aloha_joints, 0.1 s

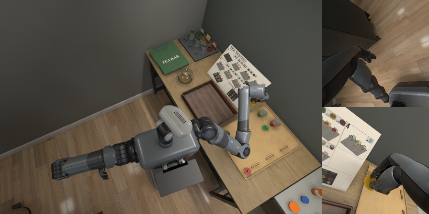R joints -38 39 59 126 29 -103 60, 167 -682 1061, 0 1 -100, -4 -100 -1, 6, tips 17 34 123, 24 58 125, 6 56 125, -14 43 57. L joints 16 95 -94 94 -94 34 -64, 96 472 683, -15 -50 -85, 44 -80 40, 96, tips 17 13 122, 29 -106 123, 6 -107 125, -18 -107 121. Torso joints 691. Base. Camera -89 41 2000, 40 -10 -91, -31 -95 -4
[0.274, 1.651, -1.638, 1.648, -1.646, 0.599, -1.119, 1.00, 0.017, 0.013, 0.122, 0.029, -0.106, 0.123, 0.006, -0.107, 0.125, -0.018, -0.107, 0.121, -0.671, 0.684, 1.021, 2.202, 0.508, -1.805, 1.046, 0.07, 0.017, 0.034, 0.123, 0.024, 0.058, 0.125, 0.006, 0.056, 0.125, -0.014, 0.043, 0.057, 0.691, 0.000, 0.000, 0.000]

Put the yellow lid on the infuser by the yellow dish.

[0.275, 1.649, -1.638, 1.646, -1.643, 0.603, -1.122, 1.00, 0.017, 0.013, 0.122, 0.029, -0.106, 0.123, 0.006, -0.107, 0.125, -0.018, -0.107, 0.121, -0.669, 0.689, 1.016, 2.200, 0.506, -1.808, 1.050, 0.00, 0.019, 0.051, 0.118, 0.023, 0.047, 0.122, 0.006, 0.049, 0.122, -0.013, 0.043, 0.057, 0.691, 0.048, 0.001, 0.031]
